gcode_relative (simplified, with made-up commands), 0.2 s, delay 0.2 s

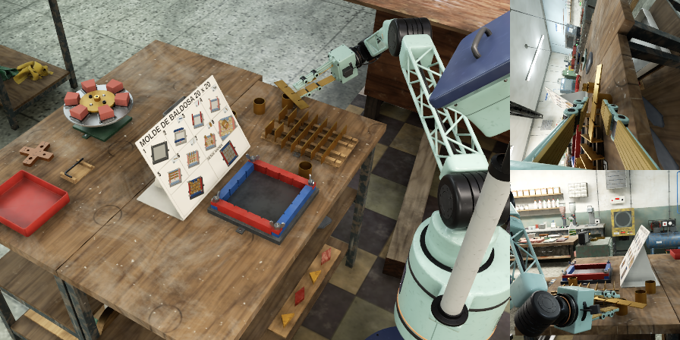R 807 -546 63, 48 84 -27, -14 -24 -96, 34. Base. Camera -55 1171 1403, 39 -62 -68, -85 -53 0

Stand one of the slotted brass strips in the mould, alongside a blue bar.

G91 G1 X2.6 Y4.7 Z-0.1 A0.0 B0.0 C0.0 S0.0
